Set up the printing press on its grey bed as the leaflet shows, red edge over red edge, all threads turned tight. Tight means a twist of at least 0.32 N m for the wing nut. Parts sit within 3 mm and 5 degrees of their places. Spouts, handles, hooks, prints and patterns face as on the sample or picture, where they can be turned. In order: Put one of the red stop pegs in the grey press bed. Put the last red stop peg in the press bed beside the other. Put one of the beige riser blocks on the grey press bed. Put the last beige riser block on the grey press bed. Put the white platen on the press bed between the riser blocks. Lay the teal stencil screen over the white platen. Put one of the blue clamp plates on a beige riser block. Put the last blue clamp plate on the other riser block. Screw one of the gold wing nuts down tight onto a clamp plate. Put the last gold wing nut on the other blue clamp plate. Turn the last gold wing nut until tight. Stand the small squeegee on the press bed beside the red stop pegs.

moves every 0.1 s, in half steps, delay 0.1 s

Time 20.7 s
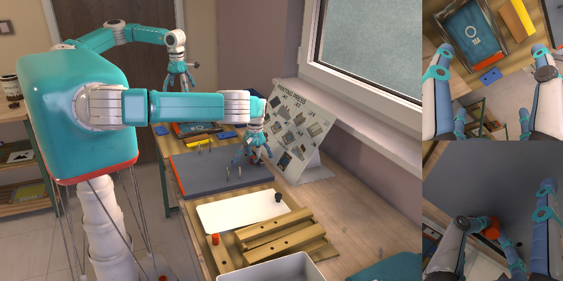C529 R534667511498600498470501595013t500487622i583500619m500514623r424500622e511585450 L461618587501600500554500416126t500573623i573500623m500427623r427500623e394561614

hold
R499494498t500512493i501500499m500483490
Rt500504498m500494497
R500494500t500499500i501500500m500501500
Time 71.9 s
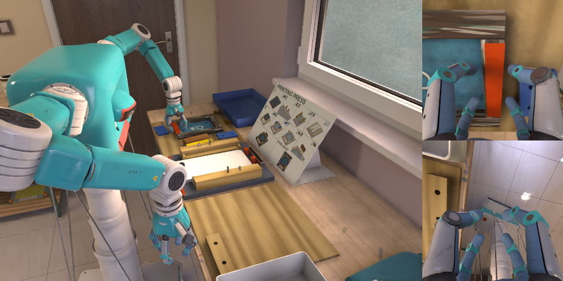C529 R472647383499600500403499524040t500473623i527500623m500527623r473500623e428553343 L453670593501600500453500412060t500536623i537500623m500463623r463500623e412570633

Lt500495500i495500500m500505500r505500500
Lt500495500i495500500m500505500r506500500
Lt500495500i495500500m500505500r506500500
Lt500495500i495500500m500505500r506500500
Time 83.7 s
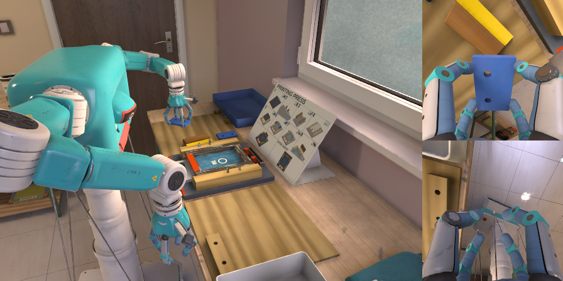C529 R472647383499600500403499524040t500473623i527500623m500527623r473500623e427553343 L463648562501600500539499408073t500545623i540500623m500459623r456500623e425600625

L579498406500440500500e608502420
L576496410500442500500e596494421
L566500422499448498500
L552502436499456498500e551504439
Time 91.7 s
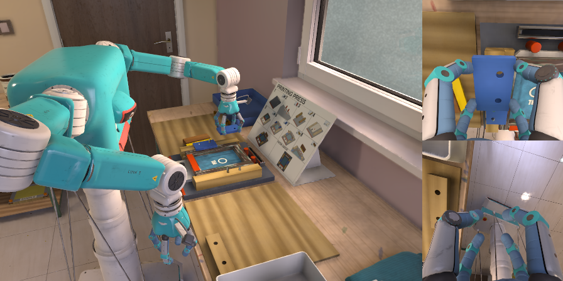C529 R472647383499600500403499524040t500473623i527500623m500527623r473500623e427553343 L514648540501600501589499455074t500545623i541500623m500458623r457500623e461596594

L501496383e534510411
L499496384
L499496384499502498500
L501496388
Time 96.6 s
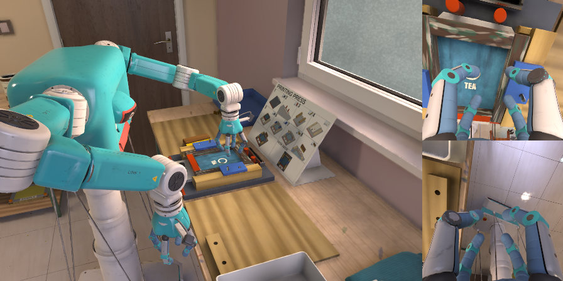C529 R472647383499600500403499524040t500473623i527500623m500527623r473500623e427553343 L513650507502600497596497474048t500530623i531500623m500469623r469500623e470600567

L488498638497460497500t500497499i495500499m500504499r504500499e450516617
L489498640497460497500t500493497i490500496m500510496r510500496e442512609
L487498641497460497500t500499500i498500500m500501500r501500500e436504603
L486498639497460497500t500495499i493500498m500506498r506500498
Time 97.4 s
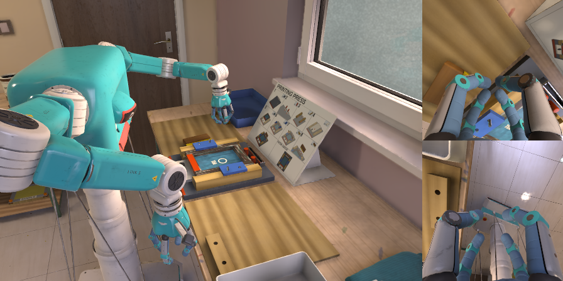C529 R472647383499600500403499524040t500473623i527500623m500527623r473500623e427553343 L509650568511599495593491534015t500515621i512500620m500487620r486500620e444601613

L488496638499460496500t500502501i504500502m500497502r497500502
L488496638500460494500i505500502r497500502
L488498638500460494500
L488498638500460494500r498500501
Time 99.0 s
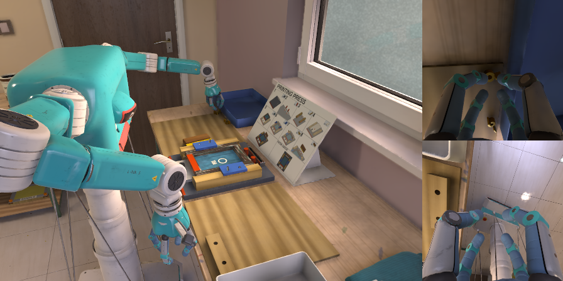C529 R472647383499600500403499524040t500473623i527500623m500527623r473500623e427553343 L503664641521598506542485589023t500518623i518500623m500482623r482500623e421598627

L502512499
L501522497
L499526498500498500500
L497524499
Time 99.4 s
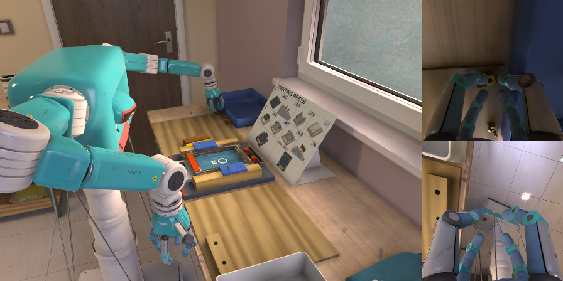C529 R472647383499600500403499524040t500473623i527500623m500527623r473500623e427553343 L503668641521598506542485590023t500518623i518500623m500482623r482500623e422600626

L498516501
hold
L500500500
hold
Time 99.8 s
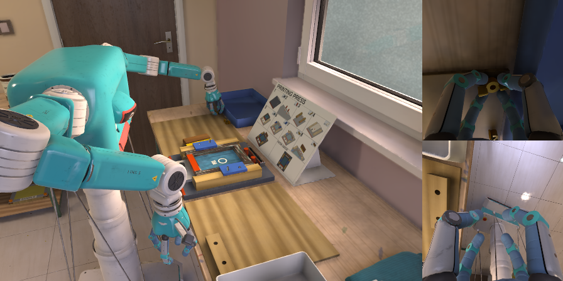C529 R472647383499600500403499524040t500473623i527500623m500527623r473500623e427553343 L503671641521598506541485590023t500518623i518500623m500482623r482500623e422602625

hold
Lt500496500i496500500m500504500r504500500
Lt500495500m500505500r505500500
Lt500495500i495500500m500505500r505500500
Lt500495500i495500500m500506500r505500500
Lt500498499i497500499m500504498r504500498
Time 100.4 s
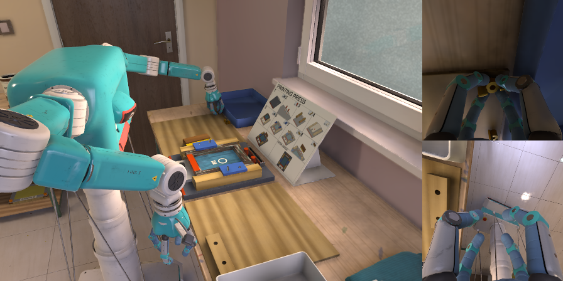C529 R472647383499600500403499524040t500473623i527500623m500527623r473500623e427553343 L503671641521598506541485590017t500515623i515500623m500485624r485500624e422602625

Lt500494496i492500495m500510494r510500494
Lt500490494i486500492m500515491r515500491
Li486500492
hold
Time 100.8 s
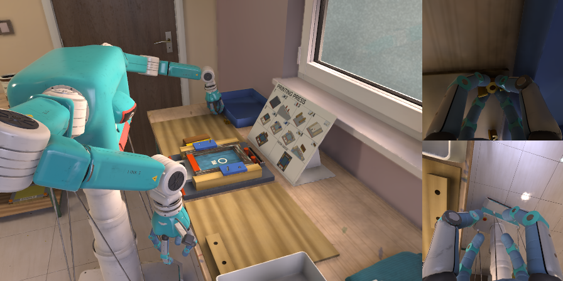C529 R472647383499600500403499524040t500473623i527500623m500527623r473500623e427553343 L503671641521598506541485590014t500514623i514500623m500486623r487500623e422602625

hold
L499484498
L500468494
L498442479
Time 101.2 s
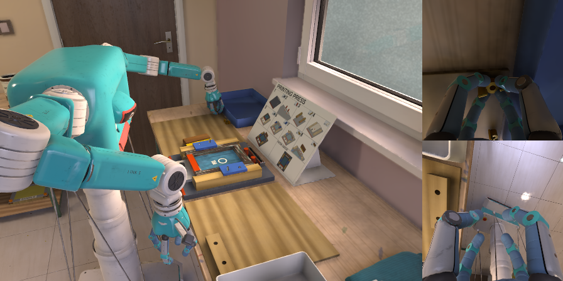C529 R472647383499600500403499524040t500473623i527500623m500527623r473500623e427553343 L503670641521598506541485590014t500513623i514500622m500487623r487500623e422601625

L495422461
L492414432
L488420406
L488440389e497490503
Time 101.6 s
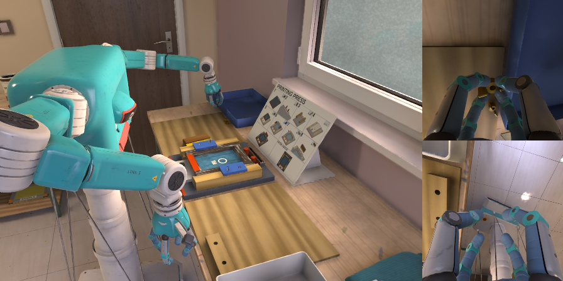C529 R472647383499600500403499524040t500473623i527500623m500527623r473500623e427553343 L503656632521598507541485590014t500513623i514500622m500487623r487500623e419594629

L487464380
L486484379
L489492380
L489496380
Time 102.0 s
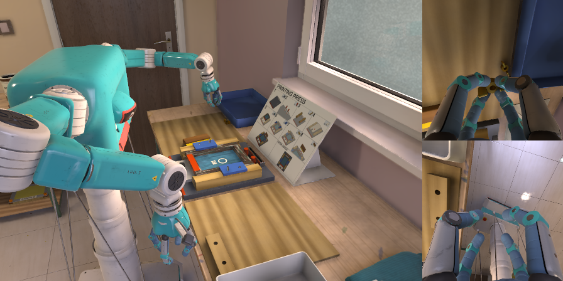C529 R472647383499600500403499524040t500473623i527500623m500527623r473500623e427553343 L500647607521598506541485590014t500513623i514500622m500487623r487500623e420594628

L488498378
L488498378
L488498378
L489498380
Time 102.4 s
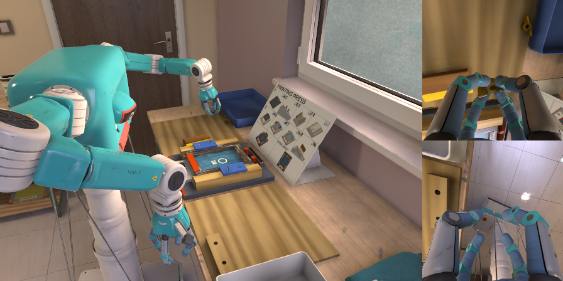C529 R472647383499600500403499524040t500473623i527500623m500527623r473500623e427553343 L497647580521598506541485590014t500513623i514500622m500487623r487500623e430601622

L486498379
L488498382
L488498384e567506435
L489500401e560488446
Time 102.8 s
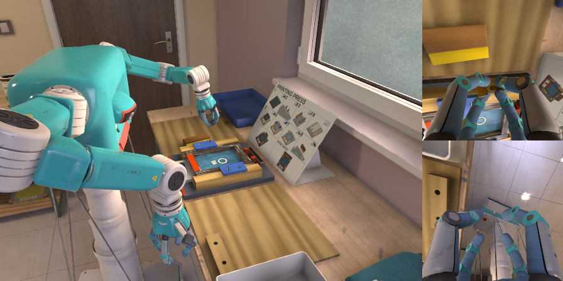C529 R472647383499600500403499524040t500473623i527500623m500527623r473500623e427553343 L495647554521598506541485590014t500513623i514500622m500487623r487500623e443608609

L492502426e548482457
L495510455e528492472
L496514480
L497510493
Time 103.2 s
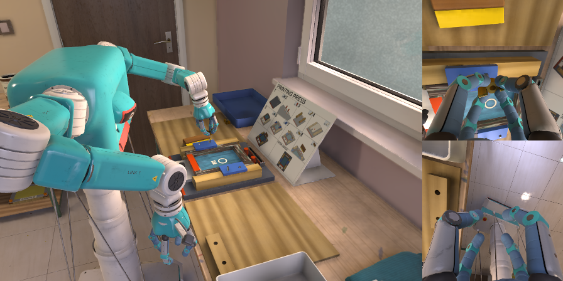C529 R472647383499600500403499524040t500473623i527500623m500527623r473500623e427553343 L493648537521598506542485590014t500513623i514500622m500487623r487500623e454606600

hold
hold
hold
L501502502501500502500
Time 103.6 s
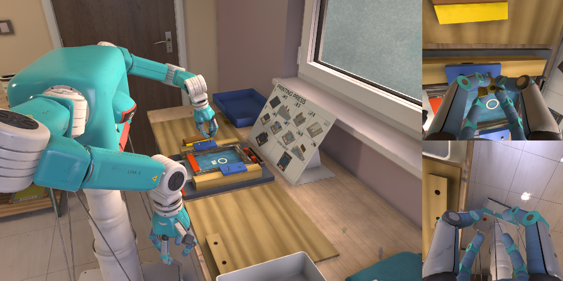C529 R472647383499600500403499524040t500473623i527500623m500527623r473500623e427553343 L493650536521598506542486590014t500513623i514500622m500487623r487500623e454607599

L501506502503500503500
L500510500503500503500
L500510500
L498512501501500502500
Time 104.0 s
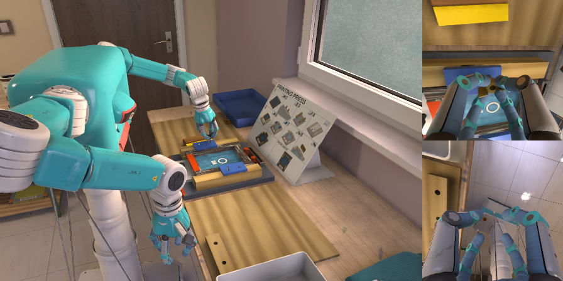C529 R472647383499600500403499524040t500473623i527500623m500527623r473500623e427553343 L494652536519598508542485590014t500513623i514500622m500487623r487500623e454607598

L498510501
L497510499
L498512501500504500500
L498504501500522500500i487501493r513501493
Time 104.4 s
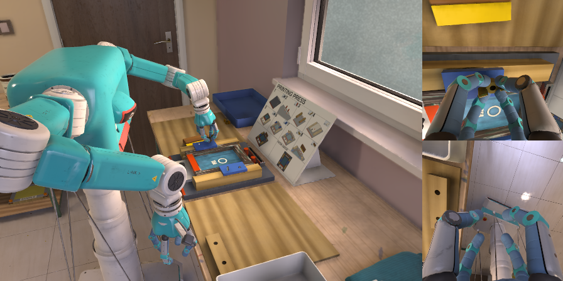C529 R472647383499600500403499524040t500473623i527500623m500527623r473500623e427553343 L494655536518598508542485589014t500514623i513500622m500487623r487500623e454608598

L499498503500546500500
L500498504500574500500t500490495i488501494r513501493
L500498504500592500500
L500498504500582500500i488501494r513501493
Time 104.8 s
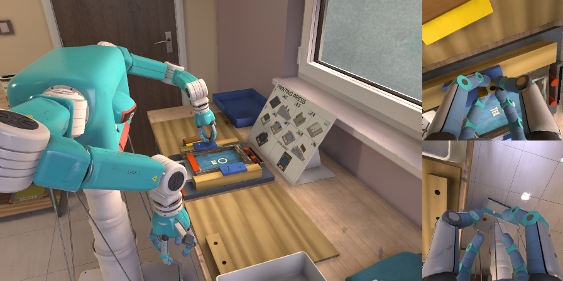C529 R472647383499600500403499524040t500473623i527500623m500527623r473500623e427553343 L493655536520598500575485564014t500513623i513500622m500486623r487500623e452606601

L501498502500562500500i488501494r514501493
L501498502500532500500i488501494r514501493
Li487501494r513501493
Li488501494r514501493
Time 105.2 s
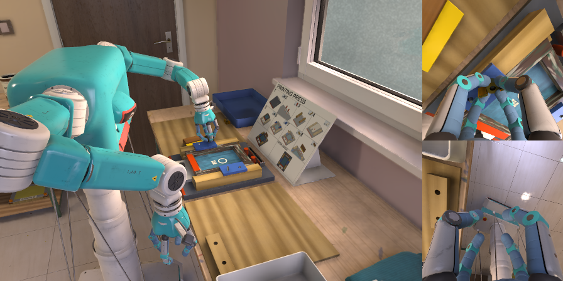C529 R472647383499600500403499524040t500473623i527500623m500527623r473500623e427553343 L493655536518598492593485532014t500513623i513500622m500486623r487500623e451602605

Li487501494r514501493
L501500502500502500500t500493496i490501495m500510495r510501495
Lt500498499i497500499m500504499r504500499
L501498502502504499500t500501500i501500500m500499500r499500500
Lt500502500i502500500m500498500r498500500
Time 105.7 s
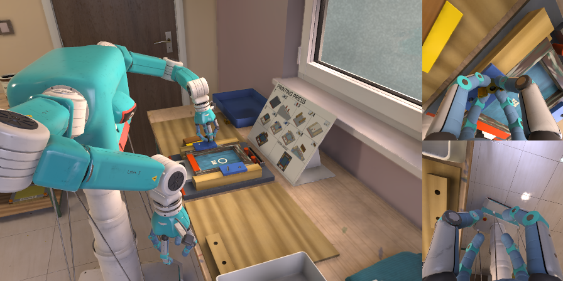C529 R472647383499600500403499524040t500473623i527500623m500527623r473500623e427553343 L494655536518598492594485531014t500514623i514500623m500486623r486500623e451602605

Lt500503500i503500500m500497500r497500500
L500498500502498506500t500504500i504500500m500496500r496500500
L502494499505496513500t500512500i512500500m500487500r488500500
L510492503507496519500t500519500i520500500m500476499r480500500
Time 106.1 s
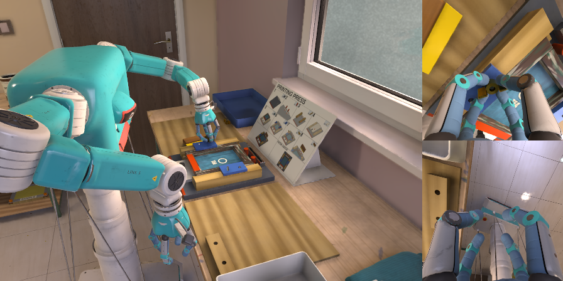C529 R472647383499600500403499524040t500473623i527500623m500527623r473500623e427553343 L494655536517598493594486530021t500517623i517500623m500483623r483500623e452601605

L519490505508498520500t500519500i519500500m500478499r481500500
L520490507507500517500m500488500
L514492514504500511500t500505500
L508496525502500506500i503500500
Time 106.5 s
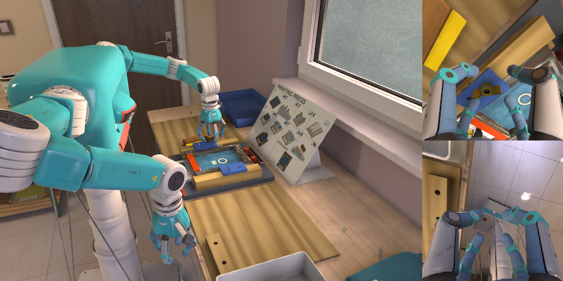C529 R472647383499600500403499524040t500473623i527500623m500527623r473500623e427553343 L497653537503600499595497532063t500537623i536500623m500461623r464500623e457599600

L508498536m500501500
L520498535500502500500m500502500
L536498525
L542498503m500503500
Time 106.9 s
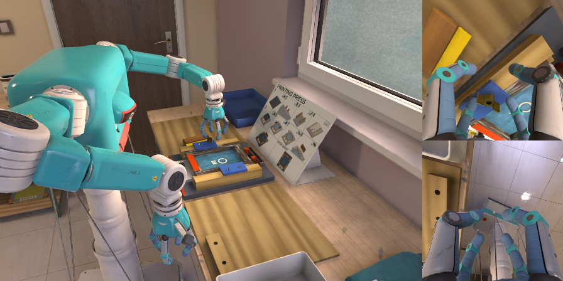C529 R472647383499600500403499524040t500473623i527500623m500527623r473500623e427553343 L500653544500600500595500531066t500539623i538500623m500459623r462500623e456598602

L541498484500502500500m500504500
L530498467m500505500
L513498456
L493498455499502498500m500505499
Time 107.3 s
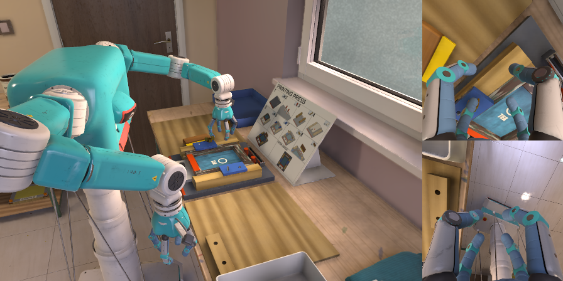C529 R472647383499600500403499524040t500473623i527500623m500527623r473500623e427553343 L508654541500600500595500530066t500539623i539500623m500459624r462500623e460597596

L474498461
L458500476
L452500493
L457500515500502500500m500495501
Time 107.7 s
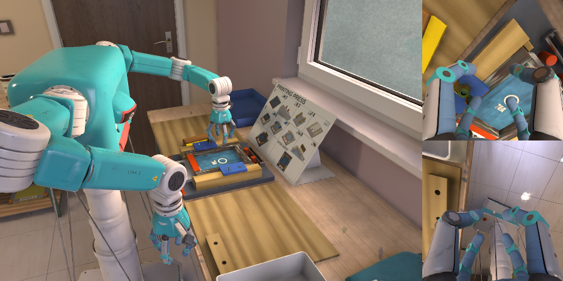C529 R472647383499600500403499524040t500473623i527500623m500527623r473500623e427553343 L504653534500600500596500529058t500539623i539500623m500467622r462500623e461598593

L468498532m500494501
L487498542m500493501
L504498543500502500500m500493501
L523498536
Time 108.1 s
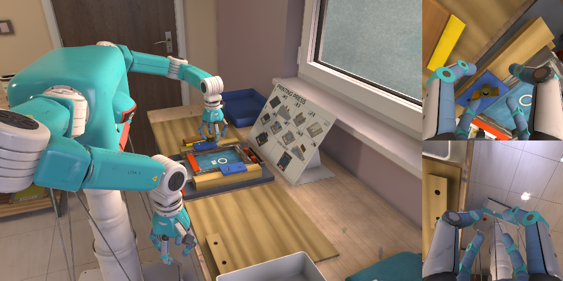C529 R472647383499600500403499524040t500473623i527500623m500527623r473500623e427553343 L498654539501600499596500528062t500539623i539500623m500463623r462500623e457598600

L536498525
L543498505502502499500
L543498483m500504500
L530498467500502500500m500505500
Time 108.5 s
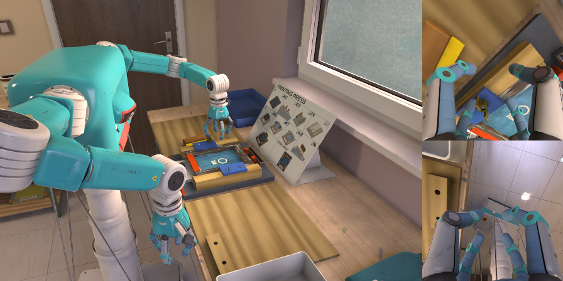C529 R472647383499600500403499524040t500473623i527500623m500527623r473500623e427553343 L504654544500600500596500527070t500539623i539500623m500456624r462500623e458597600

L513498456m500507500
L493498455499502498500
L475498458m500505499
L460498475m500501500
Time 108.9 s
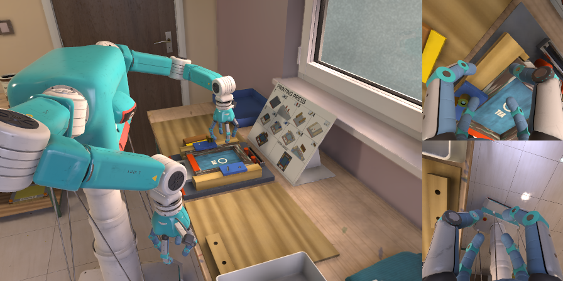C529 R472647383499600500403499524040t500473623i527500623m500527623r473500623e427553343 L508654536500600500597500525063t500539623i539500623m500463623r462500623e462597593

L452500493500500500500
L457500515500502500500m500496500
L466500533m500494501
L487498542m500494501
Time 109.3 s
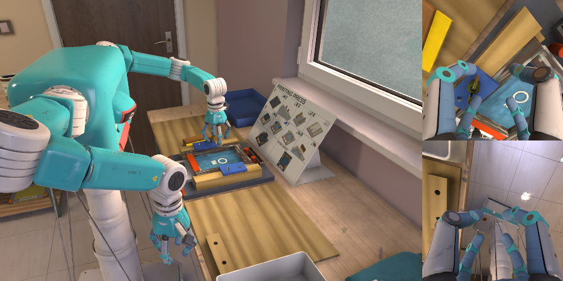C529 R472647383499600500403499524040t500473623i527500623m500527623r473500623e427553343 L500654534501600500597500524059t500539623i539500623m500467623r462500623e460599596

L504498543500502500500m500493501
L523496536
L537498524
L544498502500502500500
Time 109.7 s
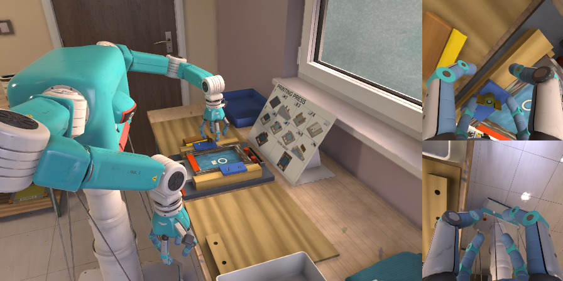C529 R472647383499600500403499524040t500473623i527500623m500527623r473500623e427553343 L500654543501600500597500523068t500539623i539500623m500458624r462500623e456598601

L543498483m500504499
L530498467500502500500m500505499
L513496456m500506499
L493496455499502498500m500507499
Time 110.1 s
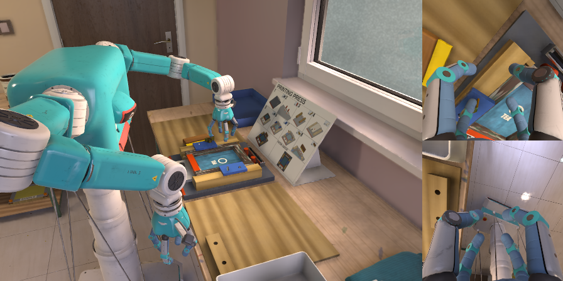C529 R472647383499600500403499524040t500473623i527500623m500527623r473500623e427553343 L508654541500600500598500522069t500539623i539500623m500456623r462500623e460597595

L475498458
L459500473
L450500494502502499500m500498501
L455500518
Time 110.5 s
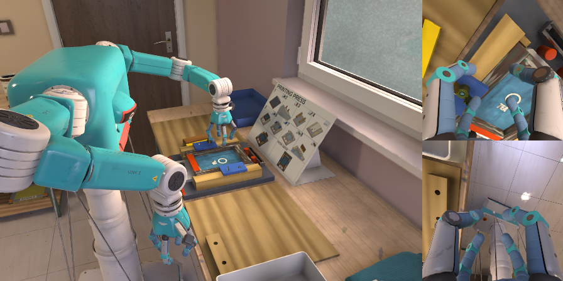C529 R472647383499600500403499524040t500473623i527500623m500527623r473500623e427553343 L504654533501600499598500521059t500539623i539500623m500466622r462500623e462598592

L466500533m500495501
L487498542m500495501
L505498545500502500500m500494501
L524498538
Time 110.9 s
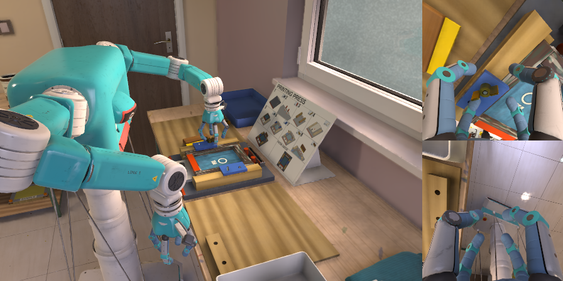C529 R472647383499600500403499524040t500473623i527500623m500527623r473500623e427553343 L498654538501600500598499520062t500539623i539500623m500463623r462500623e458598599

L537498524500502500500
L544496502
L543496483500502500500m500503500
L529498465m500505500
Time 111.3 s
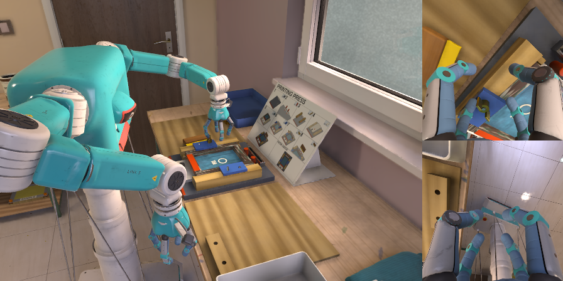C529 R472647383499600500403499524040t500473623i527500623m500527623r473500623e427553343 L505654543501600500598499519069t500539623i539500623m500456624r462500623e458597599

L515498455500502500500m500506500
L493498455m500507499
L473498459499502498500m500505499
L457498474
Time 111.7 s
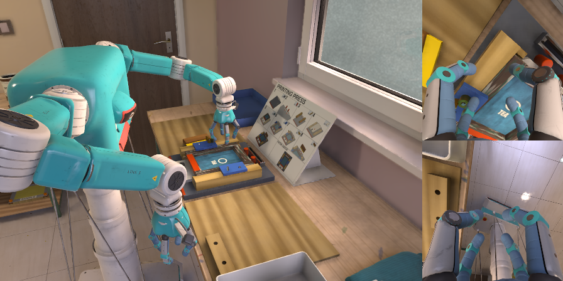C529 R472647383499600500403499524040t500473623i527500623m500527623r473500623e427553343 L508654536500600500599500517063t500539623i539500623m500462623r462500623e462597592

L451500496m500498500
L457500517500500500500m500496501
L471500531m500495501
L487498531m500494501
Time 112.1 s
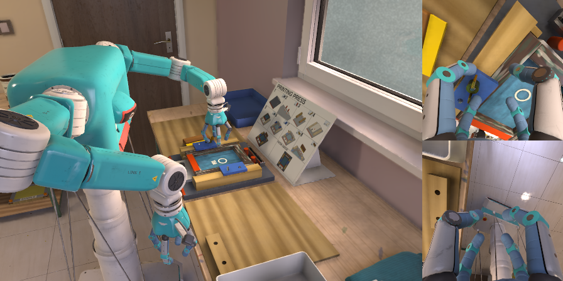C529 R472647383499600500403499524040t500473623i527500623m500527623r473500623e427553343 L500655534501600500599499516059t500539623i539500623m500466622r462500623e460598595

L494498524m500494501
L483502505m500494501
L469504487
L474502484m500499500
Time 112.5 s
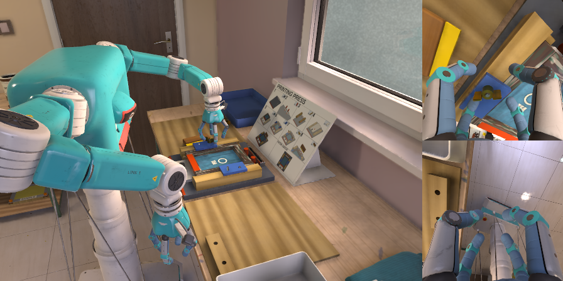C529 R472647383499600500403499524040t500473623i527500623m500527623r473500623e427553343 L497655538501600500599499517065t500539623i539500623m500460624r462500623e457598599

Lm500502499
hold
hold
L499498498500492500500t500492500i492500500m500508500r508500500
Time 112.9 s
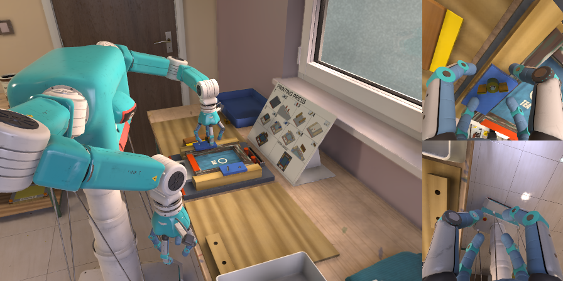C529 R472647383499600500403499524040t500473623i527500623m500527623r473500623e427553343 L494656536501600500599499516064t500539623i539500623m500461623r462500623e457599599

L499498498501486502500t500488500i488500500m500512500r512500500
L499498498501486502500t500488500i488500500m500512500r512500500
L499498498500490500500t500488500i488500500m500512500r512500500
L498498501500494500500t500488500i488500500m500512500r512500500
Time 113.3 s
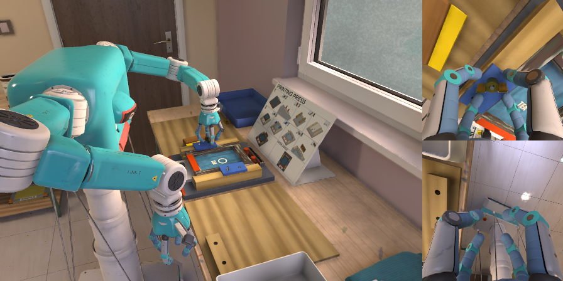C529 R472647383499600500403499524040t500473623i527500623m500527623r473500623e427553343 L494656536500600500597500525041t500526623i528500623m500472623r473500623e457600599

L498496501500500500500t500488500i488500500m500512500r513500500
L498496501500512500500i488500500m500512500r512500500
L500498500500528500500t500495500i495500500m500506500r506500500
L497498499500556500500t500500499i497500500m500506500r505500500
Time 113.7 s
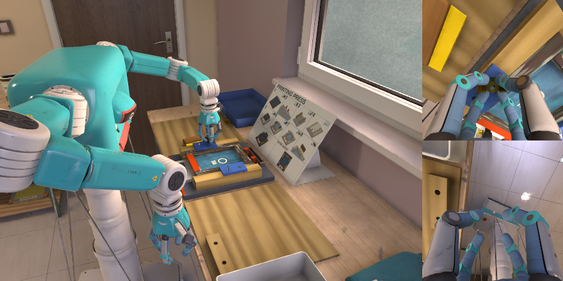C529 R472647383499600500403499524040t500473623i527500623m500527623r473500623e427553343 L494656536500600500598500520017t500515624i515500624m500485624r485500624e457600599

L497498499500582500500t500493497i490500495m500509495r510500495
L500498500500596500500t500487492i482500489m500518489r519500488
L500498500498598501500t500487493m500516490r518500489
L500496500498598501500i484500491
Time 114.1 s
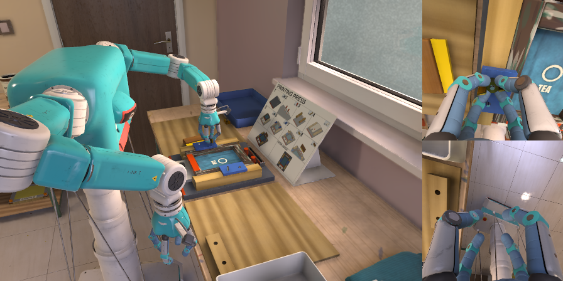C529 R472647383499600500403499524040t500473623i527500623m500527623r473500623e427553343 L494656536500600501591500460013t500513623i513500623m500487623r487500623e458597599

L500496500500600500500
L499496498500602500500i484500491m500517490r518500489
L500496500498600501500t500488494
L500496500498600501500t500487493i482500489m500519489r520500488
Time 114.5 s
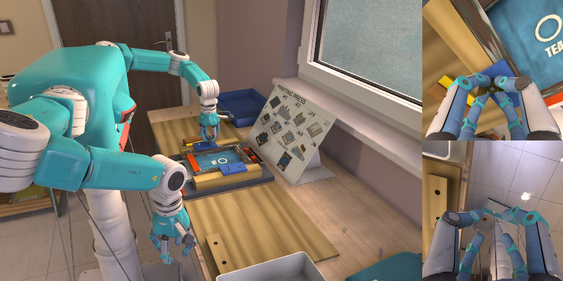C529 R472647383499600500403499524040t500473623i527500623m500527623r473500623e427553343 L494656536500600501540501408013t500513623i513500623m500487623r487500623e459593599

L499496498500600500500t500486492i481501488m500520488r521501487
L499496498500602500500t500484491i479501487m500522486r523501485
L500494500498600501500i478501486r523501484
L500494500498600501500
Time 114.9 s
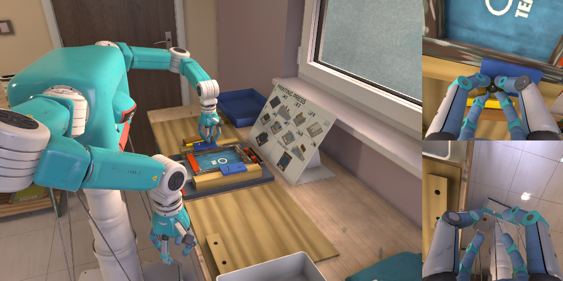C529 R472647383499600500403499524040t500473623i527500623m500527623r473500623e427553343 L494656536500600501466501406013t500513623i513500622m500487623r487500623e460590599

L499496498500600500500i479501487
L499494498500600500500
L499494498498600501500
L499494498498600501500
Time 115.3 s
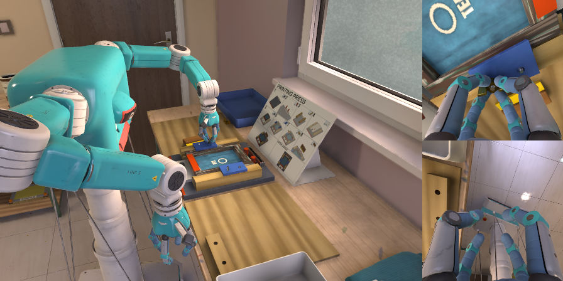C529 R472647383499600500403499524040t500473623i527500623m500527623r473500623e427553343 L494656536500600500411500454013t500513623i513500622m500487623r487500623e461587599

L499494498500594500500
L499494498500570500500
L499494498500544500500
L499494498500522500500i479501487r523501485
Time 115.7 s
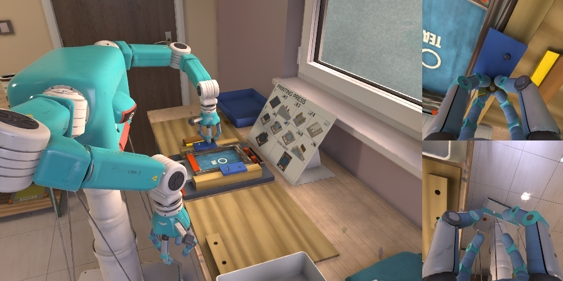C529 R472647383499600500403499524040t500473623i527500623m500527623r473500623e427553343 L494656536500600500400500510013t500513623i513500622m500487623r488500623e462585599

Li479501487r523501485
Li479501487r523501486
Li479501487r523501485
Lt500488493i483501491m500517490r518501490
Lt500496498i494500497m500506497r506500497
L499492498t500501500i501500500m500499500r499500500
L499490498t500502500i502500500m500498500r498500500
L499488498t500503500i503500500m500497500r497500500
